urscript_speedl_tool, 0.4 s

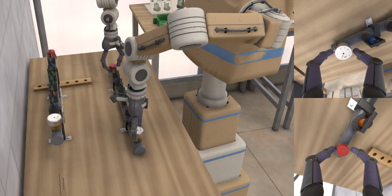R -148 778 1411, 1 100 0, -77 0 -64, 41, tips 0 -30 146, 0 28 147. L -27 761 927, 0 100 0, 16 0 99, 52, tips 0 35 146, 0 -33 146. Base. Camera 840, 0 56 83, 100 -1 0

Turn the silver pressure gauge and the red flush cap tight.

speedl(in_tool([-0.001, 0.002, -0.010, 0.00, 0.00, 0.00]), a=5) # right
rq_move(171) # right
set_thumb([0.000, 0.004, 0.000]) # right
set_index([0.000, -0.003, 0.000]) # right
speedl(in_tool([0.000, 0.000, -0.013, 0.00, 0.00, 0.00]), a=5) # left
rq_move(150) # left
set_thumb([0.000, -0.003, 0.000]) # left
set_index([0.000, 0.000, 0.000]) # left
set_base([0.000, 0.000, 0.000])
